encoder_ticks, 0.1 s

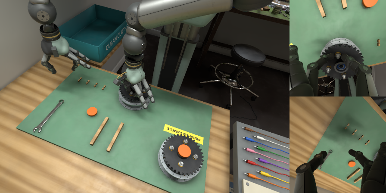R joints 115 64 -127 110 -74 6 3, 466 -391 145, -1 0 -100, -64 77 0, 58, tips 0 -39 145, 23 103 129, 0 37 146, -23 101 131. L joints 103 -8 -116 94 -62 11 -101, 428 -96 102, 0 1 -100, -39 -92 -1, 18, tips 0 19 145, 23 -100 132, 0 -17 147, -23 -99 133. Torso joints 761. Base. Camera 869 65 626, -64 -15 -76, -34 94 10
3361,2779,605,3298,1210,2112,2082,58,0,-39,145,23,103,129,0,37,146,-23,101,131,3218,1959,728,3120,1346,2168,898,18,0,19,145,23,-100,132,0,-17,147,-23,-99,133,761,0,0,2048

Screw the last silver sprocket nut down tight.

3361,2779,605,3298,1210,2111,2082,58,0,-38,145,23,103,129,0,37,146,-23,103,129,3187,1973,761,3115,1307,2143,1106,16,0,18,144,23,-102,129,0,-16,147,-23,-103,129,761,0,0,2048
